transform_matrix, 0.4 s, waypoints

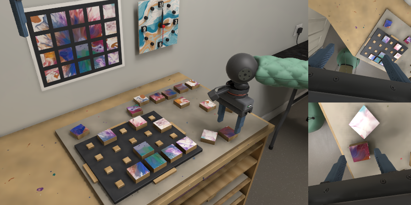R 514 -547 70, 0 1 -100, 94 -35 0, 64. L 871 -68 431, 0 0 -100, 0 -100 0, 110. Camera 334 146 611, 48 -68 -56, -81 -58 1
right matrix: 0.350 0.937 0.003 0.514 0.937 -0.350 0.012 -0.547 0.013 -0.002 -1.000 0.070; gripper: 0.064
left matrix: 1.000 0.000 -0.001 0.871 0.000 -1.000 0.002 -0.068 -0.001 -0.002 -1.000 0.431; gripper: 0.110

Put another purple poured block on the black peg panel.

right matrix: 0.350 0.937 0.002 0.511 0.937 -0.350 0.009 -0.554 0.009 -0.002 -1.000 0.065
left matrix: 1.000 -0.001 -0.003 0.872 -0.001 -1.000 0.002 -0.068 -0.003 -0.002 -1.000 0.430
